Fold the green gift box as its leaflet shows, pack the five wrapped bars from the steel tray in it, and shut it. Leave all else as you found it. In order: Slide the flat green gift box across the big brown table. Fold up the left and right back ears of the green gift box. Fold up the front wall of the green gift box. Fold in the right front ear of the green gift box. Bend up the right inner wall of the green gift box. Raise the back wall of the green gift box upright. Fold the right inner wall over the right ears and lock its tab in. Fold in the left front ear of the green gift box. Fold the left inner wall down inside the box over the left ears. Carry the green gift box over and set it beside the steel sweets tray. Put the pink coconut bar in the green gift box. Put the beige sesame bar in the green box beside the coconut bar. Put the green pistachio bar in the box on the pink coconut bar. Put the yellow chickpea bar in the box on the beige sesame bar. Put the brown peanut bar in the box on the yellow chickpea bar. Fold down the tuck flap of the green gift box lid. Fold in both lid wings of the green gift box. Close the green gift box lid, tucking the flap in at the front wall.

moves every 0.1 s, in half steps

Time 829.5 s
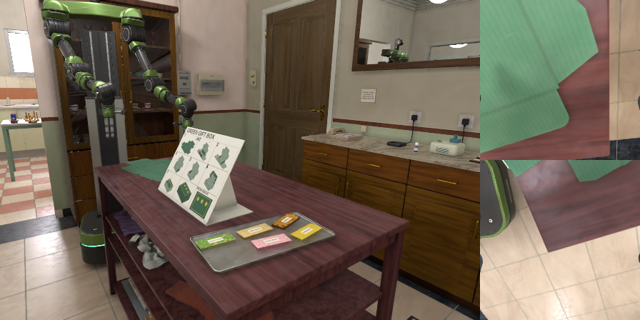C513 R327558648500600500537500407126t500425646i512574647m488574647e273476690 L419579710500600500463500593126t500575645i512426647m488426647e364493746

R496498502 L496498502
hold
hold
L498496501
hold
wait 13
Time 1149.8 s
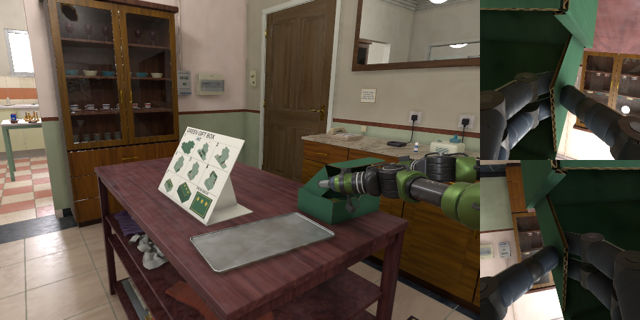C513 R620571508429531563434499425000t500492644i512506646m488505645e722536418 L571571479480530593402501479000t500507644i512492647m488494646e608536348

R500502500502500499500 L502502499501502502500
hold
hold
hold
Rt500517492i500482491m500486493 L503502501497500503500
Rt500506498i500494498m500495498 L503502501495500509500
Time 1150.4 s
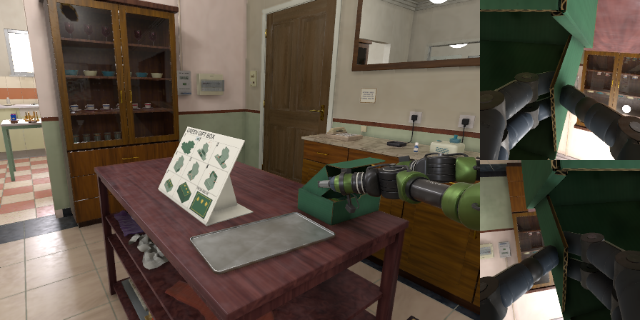C513 R620571508429531563434499425000t500492644i512506646m488505646e722536418 L571571479480530593402500479000t500507644i512492647m488494646e608536347

Rt500499500i500501500m500501500 L505502502494500511500t500477487i500523487m500522488
R501502497t500498500i500502500m500502500 L505502502494502511500
R511504484t500497500i500503500m500503500 L505502502495502509500
R521508467t500497500i500504500m500504500 L503502501494502507500
R534510448t500487500i500513500m500514500
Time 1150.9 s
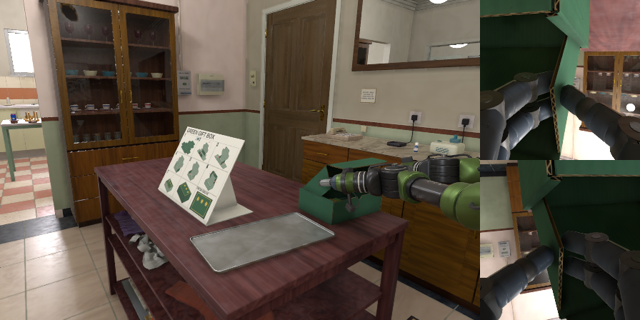C513 R622572505429531563434500425007t500486645i512511646m488509646e724536418 L571571480478533592402493479000t500507644i512492647m488495646e607536348

R545508439t500476499i500521500m500522500
R562500442499502494500t500470500i500525501m500528501
R578492458495504485500t500472500i500529500m500530501
R591480493489506470500t500484501i500522500
R595466524482506460500
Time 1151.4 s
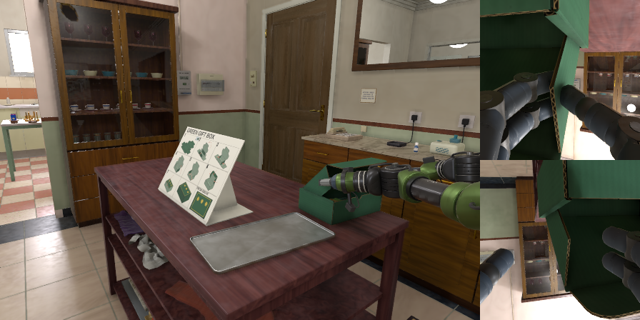C513 R637570497434541563432504427076t500451645i512545647m488545647e737530414 L571571480478533592402492479000t500507644i512492647m488495646e607536348

R577442541477504451500t500498500m500506499
R548420540471500449500
R509398531469492448500
R483386521467486449500
R467380514463480451500
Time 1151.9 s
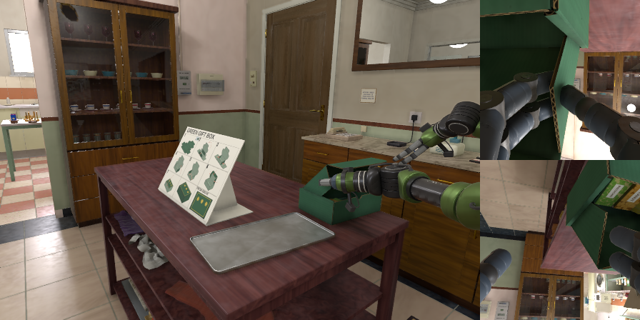C513 R644554504452571551436512424081t500450645i512548647m488549646e727533410 L571571480478533592402492479000t500507644i512492647m488495646e607536348

R461382510462474453500 Li500524486
R452396506462470458500
R441414500463464459500
R422444492464460463500
R408468483467456464500
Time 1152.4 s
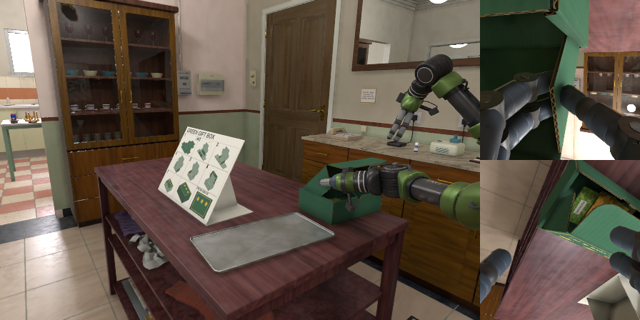C513 R631533504472595516461504408081t500450645i512548647m488549646e693539436 L571571480478533592402492479000t500507644i512492647m488495646e607536348

R399486478471454469500
R396494476474450474500
R399504474475448478500 Lt500478488i500525485m500521488
R406516473476446480500 L502502499501500502500
R414530472476446480500
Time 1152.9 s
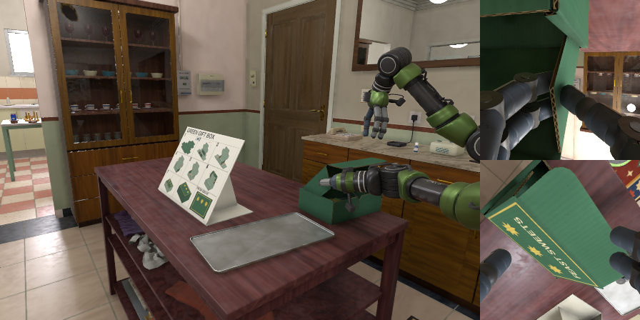C513 R610533498491599489498489401081t500450645i512548647m488549646e671533450 L571571480478533592402492479000t500507644i512492647m488495646e607536348

R419540470474446481500
R423544468478446484500
R425546467481444486500
R427546467484442489500
R434544468486442493500
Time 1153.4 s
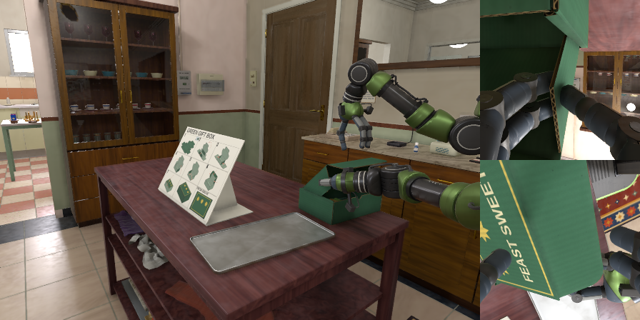C513 R593543491511596474536472411081t500450645i512548647m488549646e660528453 L571571480478533592403492479000t500507644i512492647m488495646e607536348

R453530477492460497500
R477516488
hold
hold
hold
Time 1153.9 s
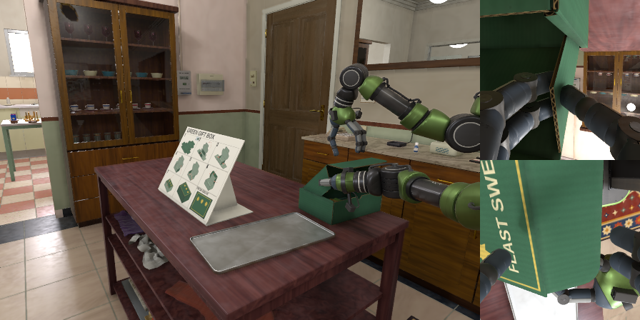C513 R589545489515595474547470417081t500450645i512548647m488549646e657526453 L571571480478533592402492479000t500507644i512492647m488495646e607536348

R502502499500500500500
R502502499
R504512498
R506534499498504501500
R506550499
R506552499500504500500
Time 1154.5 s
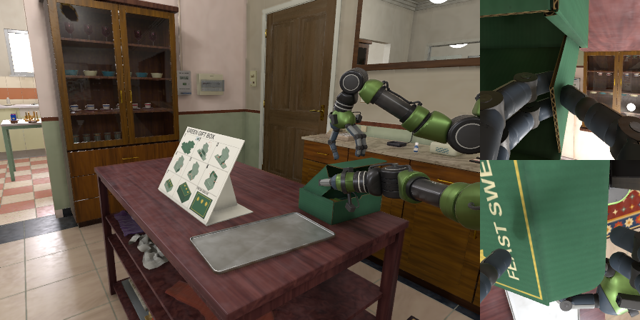C513 R589550489515595473546469417081t500450645i512548647m488549646e659527453 L571571480478533592402492479000t500507644i512492647m488495646e607536348

R504544500500504500500
R504538498
R502530499
R502518499
hold
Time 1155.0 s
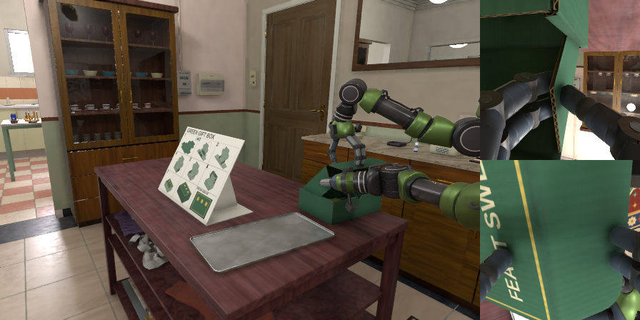C513 R590557489515595473545469416081t500451645i512549647m488549646e661528452 L571571480478533592402492479000t500507644i512492647m488495646e607536348

Lt500479489i500526485
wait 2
Ri500499500 Lt500489495i500514493m500511494
Rt500499501 Lt500499500i500501500m500501500
Rt500498501 Lt500501500i500499500m500499500
Lt500503500i500498500m500497500
Rt500498500 Lt500504499i500497499m500497499
Lt500507500i500494499m500493500
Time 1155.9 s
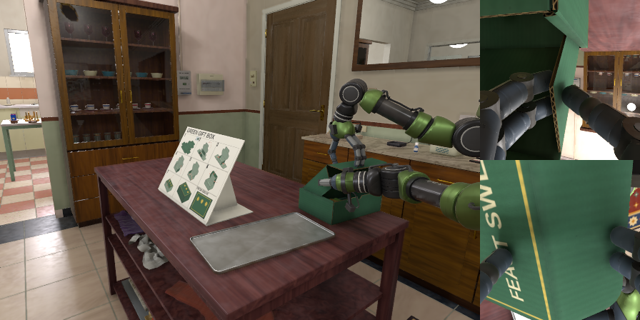C513 R590557490514595473545469416081t500451646i512549647m488549646e661529451 L571571480478533592402492479004t500511644i512488647m488491646e607536348

Lt500507500m500493500
Lt500504501i500497500
hold
hold
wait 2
L507502491t500501500
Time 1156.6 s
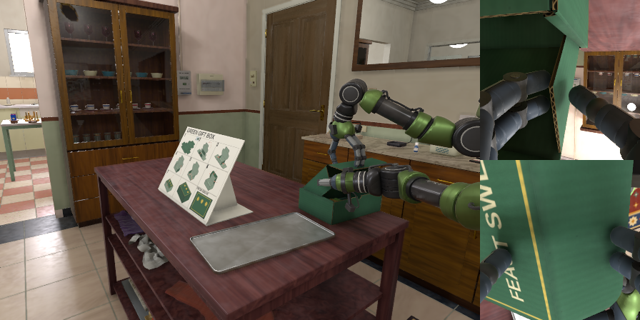C513 R590557490514595473545469416081t500450646i512549647m488549646e661529451 L571571480478533592402492479014t500516645i512484647m488485646e607536348

L515506474
L523508453
L529510437
L518510431495500493500
Rt500498499 L490508437487502484500
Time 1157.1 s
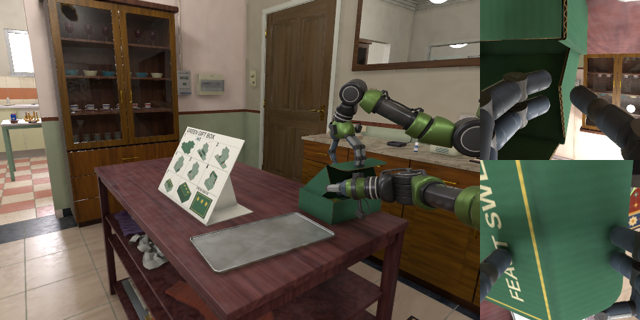C513 R590557490514595473545469416082t500450646i512549647m488549646e661529451 L575573470478533592402492479015t500517645i512484647m488485646e606533339

L459508450477504473500
L434506468472504466500
Rt500499500 L423502488468506462500
L419500509467506460500
L427504532466508458500
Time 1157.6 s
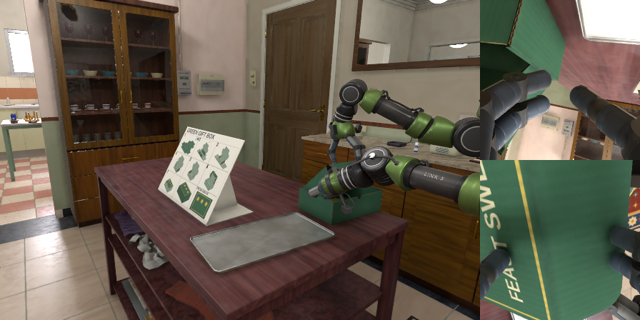C513 R590557489515595473545469416083t500449645i512548647m488549646e661529451 L560575464493558581403515481015t500517645i512484647m488485646e619533343

Rt500500501 L438510553466510456500
Rt500501501 L450516570463510455500
L454518581463510455500
L456518585461508456500
L454516585462508458500
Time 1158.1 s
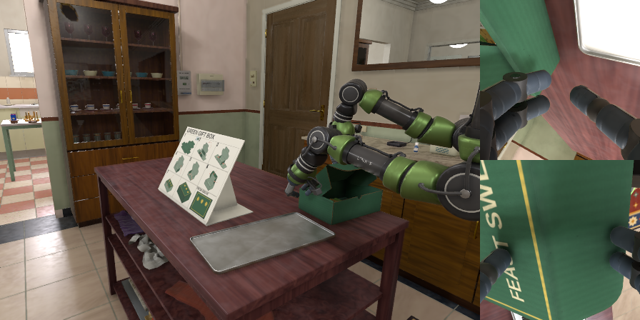C513 R589557490515595473545469416082t500450646i512548647m488549646e661529451 L549579480520575563411541480015t500517645i512484647m488485646e605540374

L453516583462508458500
L452518584464508457500
Rt500501500 L455518583464506457500
L461518580464506457500
L475518574466506462500
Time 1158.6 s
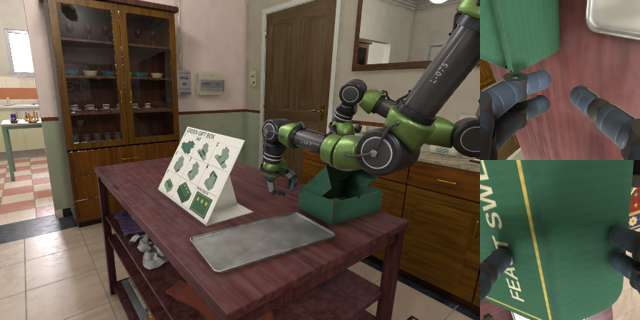C513 R589557490515595473545469416082t500450646i512549647m488549646e661529451 L540583498548578540426561470015t500517645i512484647m488485646e580530408

L505522566475504474500
L534528557
L556532550
L567530543
Rt500500499 L565528535
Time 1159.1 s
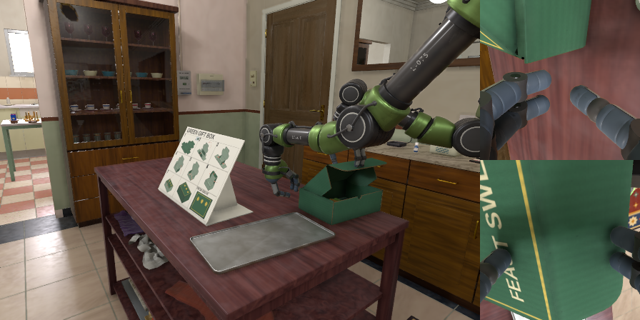C513 R590557490515595473545469416082t500450646i512548647m488549646e661529451 L548589509555577533431564466015t500517645i512484647m488485646e574518424

L561526526
Rt500501500 L553522512500500500500
L543516499
L528510494
hold
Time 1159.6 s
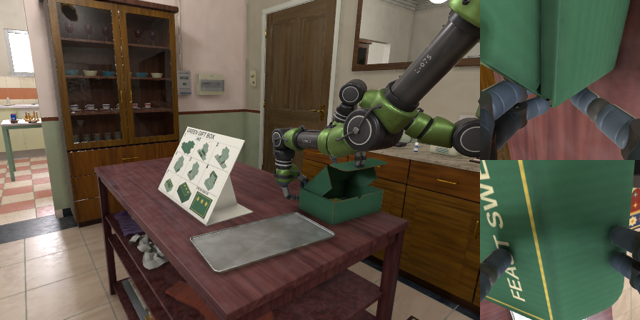C513 R590557490515595473545469416081t500450645i512549647m488549646e661529451 L557592511555577533431564466015t500517645i512485647m488485646e578520424

Rt500501500
hold
hold
R503506497509500505500t500505500i500495500m500494500
R504512494517502510500t500513500i500488500m500487500
R506516493525502513500
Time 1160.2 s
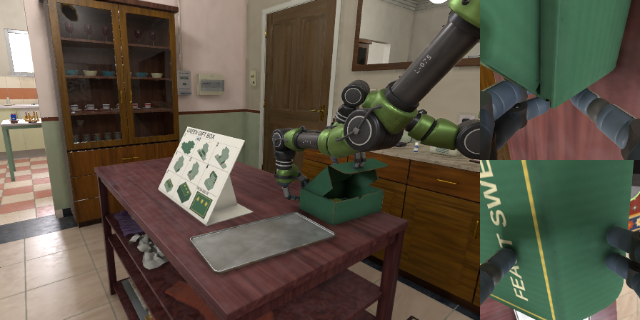C513 R590558489511597478545475414070t500456645i512543647m488543646e663530450 L558593511556576533432564466015t500517645i512485647m488485646e579520424

R506516493529502516500t500512500i500488500m500488500
R504514494531500515500t500498500i500488500m500488500
R505514496529500516500t500501500i500499500m500499500
R503514497529500516500t500506499i500498499m500498499
R502514499529500516500
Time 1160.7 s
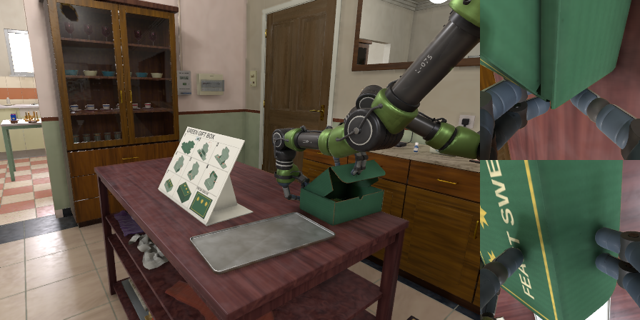C513 R590561489500600499546499411058t500462645i512537646m488537646e672535443 L558592511555577533431564466015t500517645i512485646m488485646e579520424

R502512499528500514500m500498500
R503512501528500514500
R501510502528500514500
R501510502528500514500
R501510502528500514500
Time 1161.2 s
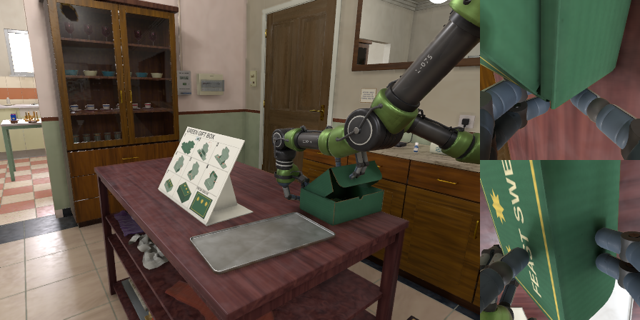C513 R590563489490598519545521413054t500466645i512537646m488537646e680537437 L558592511555577533431564466015t500517645i512485646m488485646e579520424

R501510502523500512500
R501508502515500509500 Li500499500
hold
hold
hold
R502502499500500500500 Li500499501
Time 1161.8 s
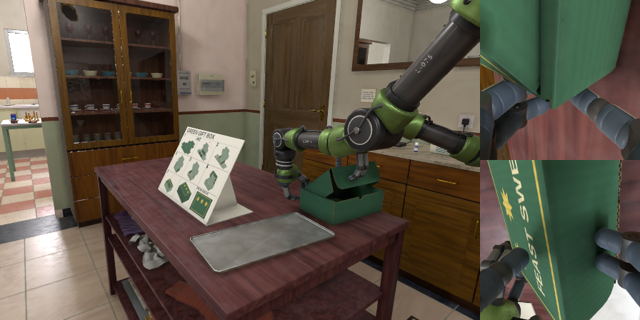C513 R589563490486595527544530415054t500466645i512536646m488537646e685538435 L558592511555577533431564466015t500517645i512484646m488485646e579520424

hold
hold
Rt500504500i500495500m500494500
hold
Ri500495500
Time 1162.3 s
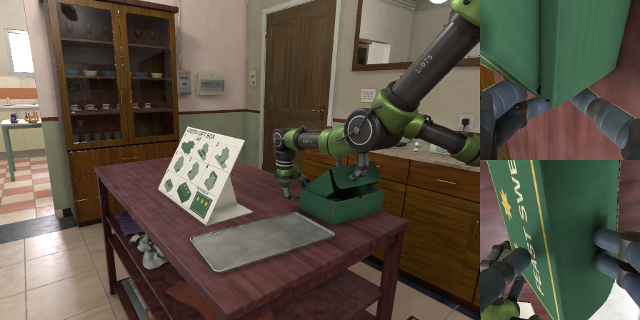C513 R589563490486595527544530415052t500467645i512536646m488536646e685538435 L558592511555577533431564466016t500517645i512484647m488485646e579520424

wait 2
Li500500499
hold
R502504504503500501500
R502504506505500502500
R501506506511500506500
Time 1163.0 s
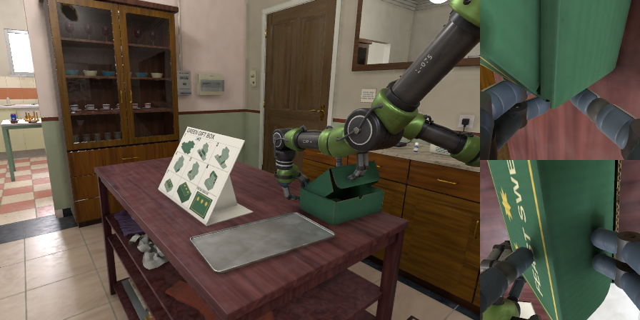C513 R589563490486595527544531416048t500469645i512534646m488534646e685538435 L558592511555577533431564466015t500517645i512485646m488485646e579520424

R501508506517500510500
R502508504520500511500
R501506502517500508500
R504512498516500506500 Li500500501
R507518495517502508500
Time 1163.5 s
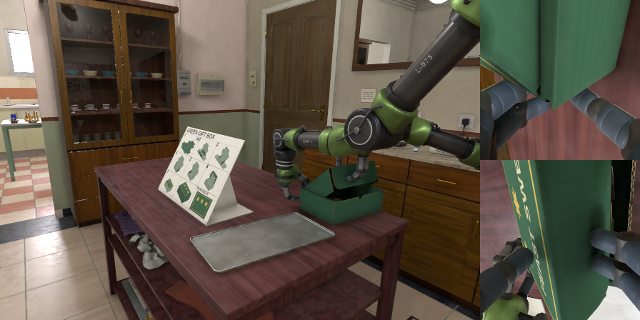C513 R589563490480591537542542420046t500469645i512532646m488533646e690539433 L558592511555577533431564466015t500517645i512485646m488485646e579520424

R509524492519502509500
R510528489520500511500
R509528490520500511500
R509530490520500511500
R509530490520500511500t500504500i500496500m500495500
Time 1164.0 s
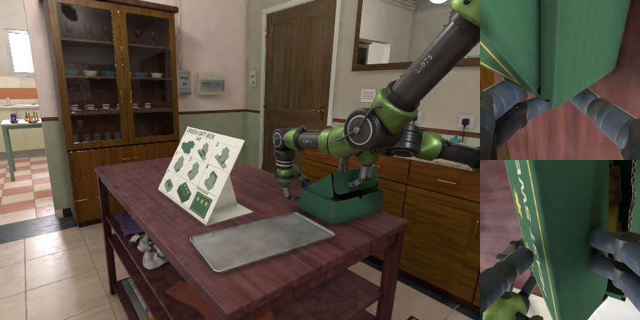C513 R591568488474583550538556427045t500469645i512531646m488532646e697539431 L558592511555577533431564466015t500517645i512484647m488485646e578520424

R509530490522500510500
R507530491522500510500m500496500
R505530491522500510500
R504526494517500508500t500503499i500497500m500496500 Li500500499
Rt500504499
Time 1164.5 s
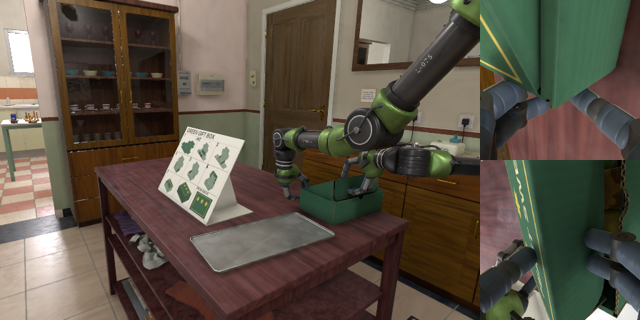C513 R592573486468572561534569436039t500473645i512528646m488529646e701540430 L558592511555577533431564466015t500517645i512485647m488485646e578520424

Ri500497500
hold
hold
R506506499491500495500t500502500i500499500m500498500
R510508498483500490500t500501500m500499500
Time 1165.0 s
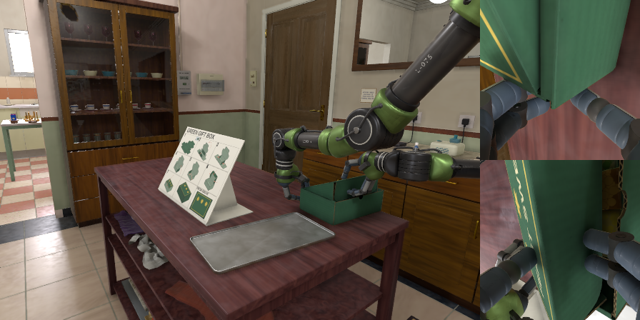C513 R592574486468572562534569436037t500473645i512527646m488528646e701540430 L558592511555577533431564466015t500517645i512485646m488485646e578520424

R511508495477500486500t500499500i500501500m500501500
R510508493474498485500t500498500i500502500m500502500 Li500499501
R509510492472498486500t500498500i500503500m500503500
R510512489472498486500t500497500i500504500m500504500
R511516486474500485500t500487500i500512500m500513500
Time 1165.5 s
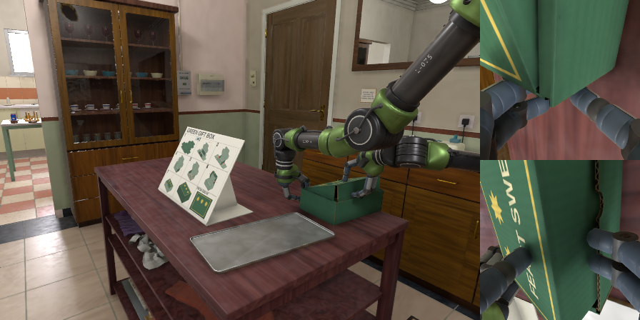C513 R594575484475585546541553425047t500468645i512531646m488531646e700540431 L558593511555577533431564466016t500517645i512484647m488485646e579520424

R511516486474500485500t500482500i500514500m500514500 Li500501500
R511516486474500485500t500483500i500512500
R510518487471498484500t500487500
R508518488471498484500t500492500
R507518491474498485500t500496500
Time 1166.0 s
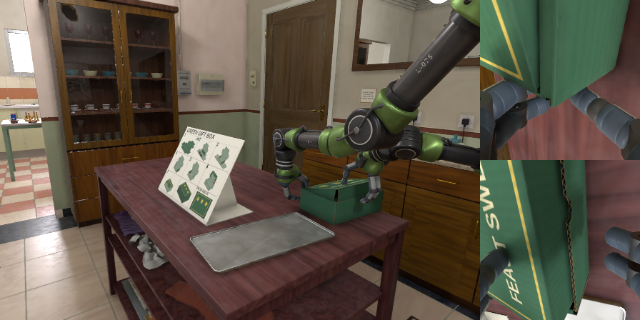C513 R596578481483594531545535418079t500448645i512544646m488545646e697539431 L558592511555577533431564466015t500517645i512484647m488485646e579520424

R507520491480500489500t500499500
R506524493t500501500
R504528494t500503500
R503530497t500504500
R503524497t500506501 Li500501499
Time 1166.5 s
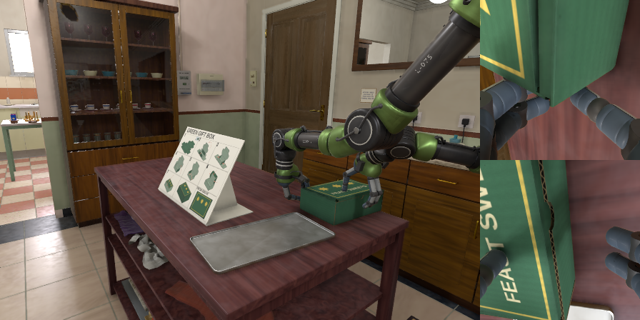C513 R597583479488597521547524415081t500447645i512545646m488545646e695539432 L558593511555577533431564466015t500517645i512484647m488485646e579520424

Rt500506501
Rt500507501
Rt500508501
Rt500509500
Rt500509500
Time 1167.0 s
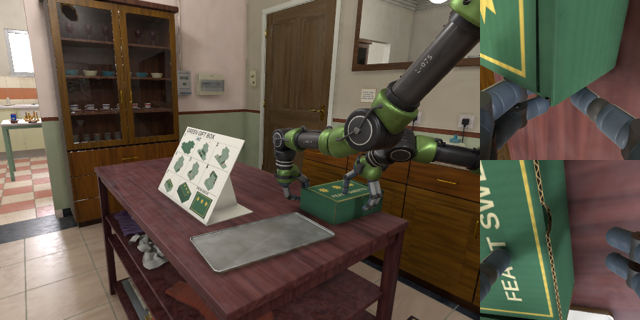C513 R597584479488597521547524415078t500450645i512545646m488545646e695539432 L558593511555577533431564466015t500517645i512485646m488485646e579520424

hold
Rt500507500
R506492493 L491492500t500509500i500489500m500491500
R510470489t500506501 L474476500500498500500t500517500i500478500m500482500
R526446489 L457458492i500480500
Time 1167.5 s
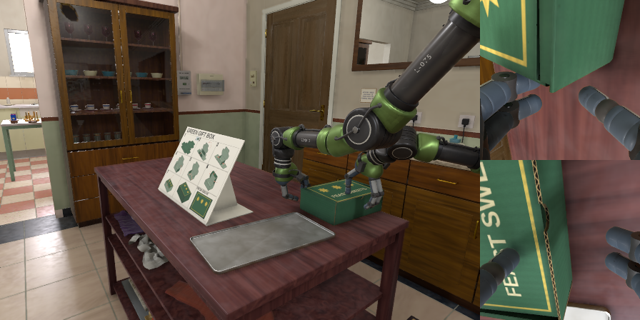C513 R598582478488597520547523415070t500458646i512545646m488545646e696539431 L555590511555577533432564465037t500528646i512472646m488474646e578520424

R545432493t500498500 L445442478i500489500
R566428502t500496499 L439434459500498500500i500498500
R578430508t500495499 L437426445
R586432513t500497500 L442424431501498502500
R589434514 L453424422503500503500
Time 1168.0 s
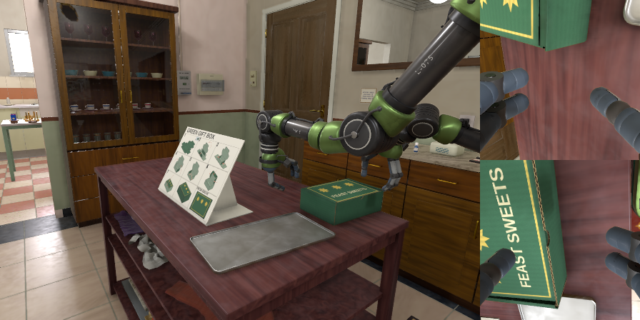C513 R612566479488597520547523415074t500454645i512545646m488545646e706539429 L542575502554577534432564465050t500534645i512467646m488467646e574522419

R589434514 L477432412508500508500
R589434514 L505442402515500513500
R589434514 L531452395521500517500
R591434513502500499500 L546456391524500520500
R575446511 L551458391524500520500
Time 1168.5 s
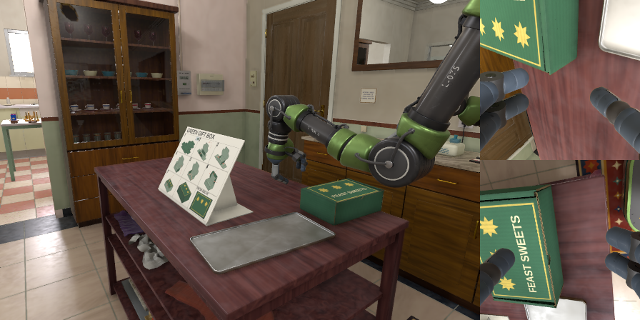C513 R631552482488597520547524415075t500453645i512545646m488545646e717538423 L544563481545577544425560472050t500534645i512467646m488467646e584533400

R546468506 L551460391524498520500
L549460392524498520500
L547460392524498520500
L540468411518500516500
L526480445511500510500
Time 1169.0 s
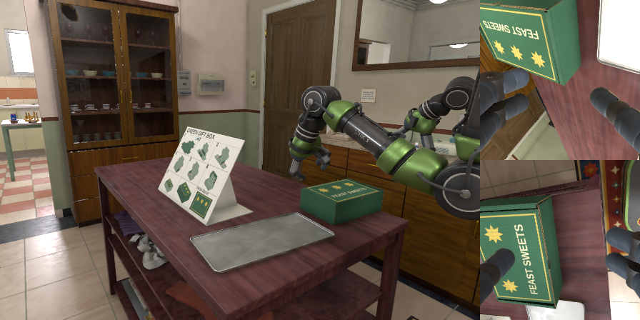C513 R635549483488597521547524415075t500453645i512545646m488545646e719537421 L552555460534575557417553480050t500534645i512467646m488467646e603539376

hold
hold
hold
hold
hold
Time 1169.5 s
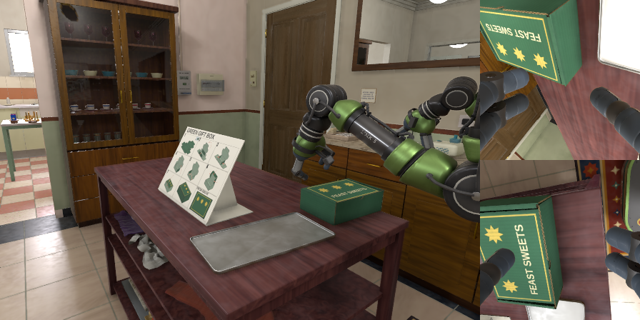C513 R635549483489597521547524415075t500453645i512545646m488545646e719537421 L554554458533575558416552481050t500534645i512467646m488467646e606540373

hold
hold
hold
hold
hold
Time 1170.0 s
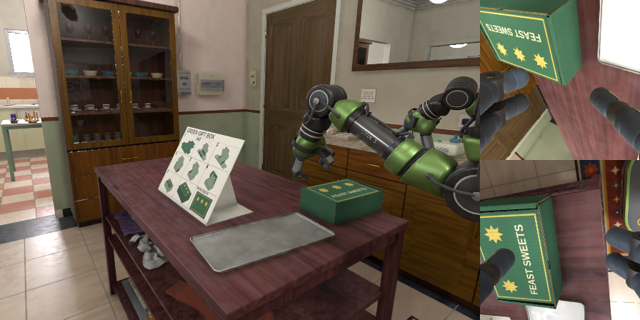C513 R635549483489597521547524415075t500453645i512545646m488545646e719537421 L554554458533574558416552481050t500534645i512467646m488467646e606540373

hold
hold
hold
hold
hold
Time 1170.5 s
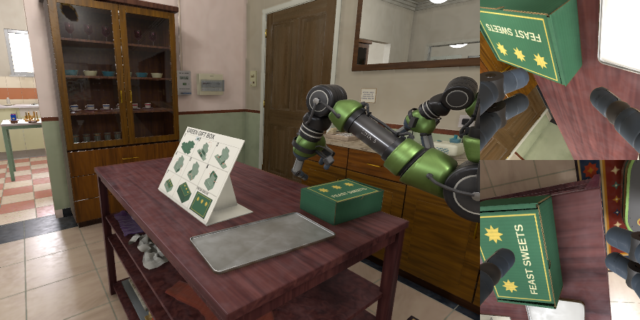C513 R635549483489597521547524415075t500453645i512545646m488545646e719537421 L554554458533574558416552481050t500534645i512467646m488467646e606540373

done
